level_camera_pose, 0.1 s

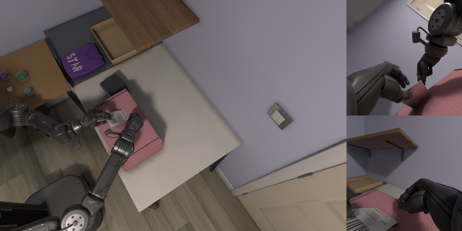R -193 960 424, -27 73 63, 68 -32 66, 0, tips 13 35 105, 20 43 105, 5 41 104, -8 34 51, -18 33 46. L -295 936 401, 75 57 33, -49 82 -31, 13, tips 13 -26 105, 19 -52 105, 6 -52 105, -8 -34 56, -18 -33 50. Base. Camera 1169, 0 91 41, 100 0 0
R452740356473573563568468566000t500500500i500500500m500500500r500500500l500500500 L426734350575557533451582469013t500500500i500500500m500500500r500500500l500500500 B500500500

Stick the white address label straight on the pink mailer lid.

R450740355467574558557467575000t499505499i499498499m500499500 L432736347575558532450581469013
